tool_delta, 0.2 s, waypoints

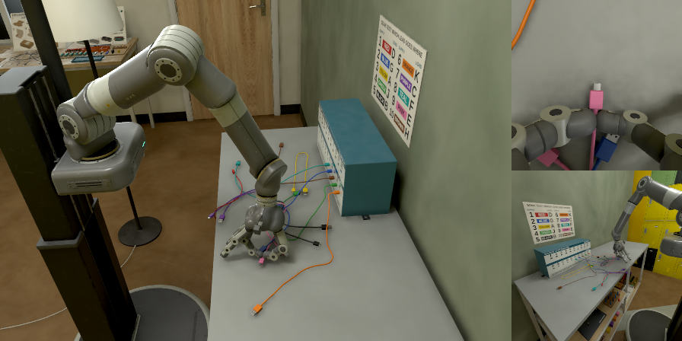R -25 878 853, -10 97 -24, -95 -2 31, 0, tips 0 -12 158, 30 111 168, 0 8 161, -30 116 164. Base. Camera 893, -3 55 83, 100 5 0

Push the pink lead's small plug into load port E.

R502500494500500500500t500509495i500492505m500485491r500492505 B500500500
